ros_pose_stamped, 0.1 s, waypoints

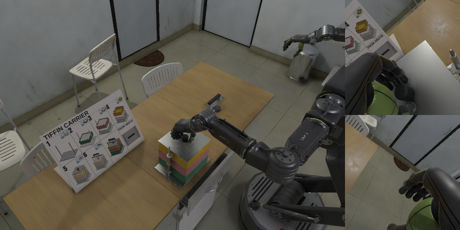R 422 -371 267, 21 -2 -98, 98 0 21, 55, tips 15 12 124, 21 81 126, 4 82 125, -13 82 121, -28 84 110. L 439 524 197, -1 -2 -100, -100 -3 1, 35, tips 15 -22 124, 21 -72 126, 4 -72 126, -12 -72 121, -28 -75 109. Base. Camera -43 1105 1058, 50 -52 -69, -71 -71 1
right_pose: {position: {x: 0.4219, y: -0.3706, z: 0.2673}, orientation: {x: 0.704, y: 0.702, z: 0.070, w: 0.082}}
right_gripper: {position: 0.0548}
right_thumb: {thumb_x: 0.0148, thumb_y: 0.0117, thumb_z: 0.1242}
right_index: {index_x: 0.0208, index_y: 0.0813, index_z: 0.1255}
right_middle: {middle_x: 0.0041, middle_y: 0.0817, middle_z: 0.1250}
right_ring: {ring_x: -0.0126, ring_y: 0.0823, ring_z: 0.1214}
right_little: {little_x: -0.0279, little_y: 0.0841, little_z: 0.1097}
left_pose: {position: {x: 0.4387, y: 0.5242, z: 0.1973}, orientation: {x: 0.717, y: -0.697, z: 0.003, w: 0.010}}
left_gripper: {position: 0.0349}
left_thumb: {thumb_x: 0.0153, thumb_y: -0.0219, thumb_z: 0.1241}
left_index: {index_x: 0.0214, index_y: -0.0718, index_z: 0.1257}
left_middle: {middle_x: 0.0043, middle_y: -0.0718, middle_z: 0.1255}
left_ring: {ring_x: -0.0122, ring_y: -0.0721, ring_z: 0.1212}
left_little: {little_x: -0.0279, little_y: -0.0746, little_z: 0.1092}
base: {forward: 0.0000, left: 0.0000, turn_left: 0.000}

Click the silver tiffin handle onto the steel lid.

right_pose: {position: {x: 0.4220, y: -0.3706, z: 0.2673}, orientation: {x: 0.703, y: 0.703, z: 0.071, w: 0.079}}
right_gripper: {position: 0.0550}
right_thumb: {thumb_x: 0.0148, thumb_y: 0.0118, thumb_z: 0.1242}
right_index: {index_x: 0.0208, index_y: 0.0815, index_z: 0.1256}
right_middle: {middle_x: 0.0040, middle_y: 0.0822, middle_z: 0.1255}
right_ring: {ring_x: -0.0126, ring_y: 0.0825, ring_z: 0.1214}
right_little: {little_x: -0.0280, little_y: 0.0843, little_z: 0.1096}
left_pose: {position: {x: 0.4377, y: 0.5230, z: 0.2439}, orientation: {x: 0.714, y: -0.700, z: 0.003, w: 0.010}}
left_gripper: {position: 0.0386}
left_thumb: {thumb_x: 0.0154, thumb_y: -0.0195, thumb_z: 0.1243}
left_index: {index_x: 0.0214, index_y: -0.0740, index_z: 0.1257}
left_middle: {middle_x: 0.0044, middle_y: -0.0739, middle_z: 0.1255}
left_ring: {ring_x: -0.0121, ring_y: -0.0746, ring_z: 0.1211}
left_little: {little_x: -0.0279, little_y: -0.0770, little_z: 0.1091}
base: {forward: 0.0001, left: -0.0005, turn_left: 0.000}
